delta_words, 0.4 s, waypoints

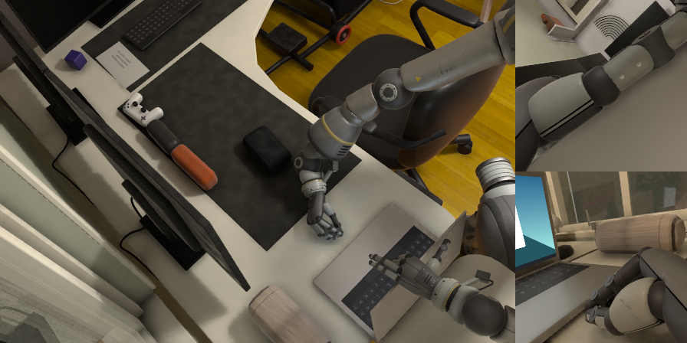R -14 1229 533, 62 52 -59, -51 -30 -80, 0, tips 12 35 104, 18 42 106, 3 41 105, -10 47 104, -17 44 91. L 99 1064 377, -48 77 41, 59 63 -50, 0, tips 104 -16 34, 17 -23 74, 6 -25 74, -11 -93 101, -30 -101 75. Camera 1252, -16 85 51, 98 18 0

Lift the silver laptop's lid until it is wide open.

R right 3 down 9 away 3 tipaway 1 tipright 1t501504499i500497499m500500500r499495498l494499500 L right 4 down 2 near 4 tipaway 1 open 1t500500500i499494510m497494513r500499500l500500500
